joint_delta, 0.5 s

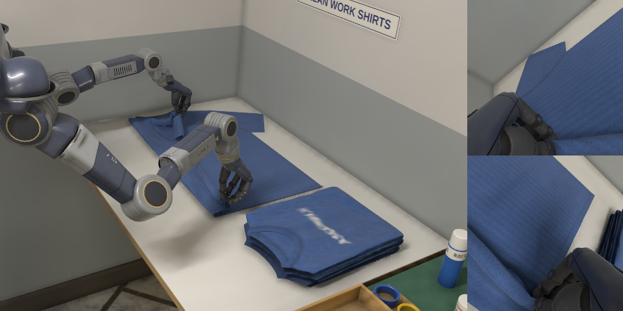R joints 26 53 -54 66 34 -84 23, 592 -185 846, -32 0 -95, 95 0 -32, 0, tips 14 39 124, 22 51 126, 2 49 125, -12 47 122, -28 49 109. L joints 26 59 -34 43 32 -59 -4, 711 321 869, 0 0 -100, -100 1 0, 0, tips 14 -42 125, 22 -50 126, 5 -51 125, -12 -47 122, -28 -49 110. Torso joints 579. Base. Camera -146 -1288 1692, 50 73 -47, 84 -53 7

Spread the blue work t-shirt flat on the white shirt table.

R488508502474505502495500t507537479i497476489m503492495l500500500 L487500504457503540486500t507460477i496524488m500512494r500500500l500500500 B500500500
